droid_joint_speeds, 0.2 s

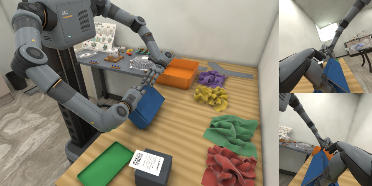R joints 55 51 -96 60 4 73 69, 523 -125 157, -30 62 -72, 19 78 59, 96, tips 17 -13 121, 29 106 123, 6 107 124, -18 107 121. L joints 45 47 -78 71 -10 53 79, 521 29 159, -22 -64 -74, -27 77 -58, 96, tips 17 13 121, 29 -104 124, 6 -107 125, -18 -107 121. Torso joints 770. Base. Camera 894 -688 639, -42 72 -55, 88 48 -4

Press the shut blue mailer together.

[-0.23, 0.40, 0.16, 0.71, -0.11, -0.47, -0.79, 0.08, 0.000, 0.000, 0.000, 0.000, 0.000, 0.000, 0.000, 0.000, 0.000, 0.000, 0.000, 0.000, -0.39, 0.22, 0.24, 0.56, -0.23, -0.43, -0.68, 0.09, 0.000, 0.000, 0.000, 0.000, 0.000, 0.000, 0.000, 0.000, 0.000, 0.000, 0.000, 0.000, 0.001, 0.000, 0.000, 0.00]
